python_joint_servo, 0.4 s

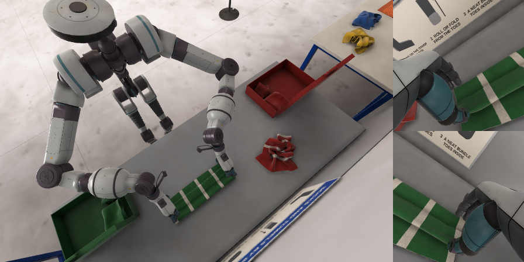R joints 77 48 -72 104 30 -64 62, 777 -194 888, 10 0 -99, 99 0 10, 56, tips 21 20 154, 30 96 155, 6 96 154. L joints 73 45 -66 104 28 -67 60, 780 171 889, 11 0 -99, -99 0 -11, 56, tips 22 -20 153, 30 -96 155, 6 -96 154. Torso joints 499. Base. Camera 942 -53 1988, -38 20 -90, 58 81 -7
right.servo_j([1.342, 0.841, -1.251, 1.816, 0.523, -1.119, 1.084])
right.gripper.move(0.056)
right.move_thumb(0.021, 0.020, 0.154)
right.move_index(0.030, 0.096, 0.155)
right.move_middle(0.006, 0.096, 0.154)
left.servo_j([1.277, 0.781, -1.159, 1.809, 0.484, -1.177, 1.049])
left.gripper.move(0.056)
left.move_thumb(0.022, -0.020, 0.153)
left.move_index(0.030, -0.096, 0.155)
left.move_middle(0.006, -0.096, 0.154)
torso.move(0.499)
base.move(0.000, 0.000, 0.000)

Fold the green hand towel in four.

right.servo_j([1.411, 0.802, -1.252, 1.743, 0.715, -1.197, 0.981])
right.move_middle(0.006, 0.096, 0.155)
left.servo_j([1.342, 0.741, -1.151, 1.737, 0.661, -1.262, 0.955])
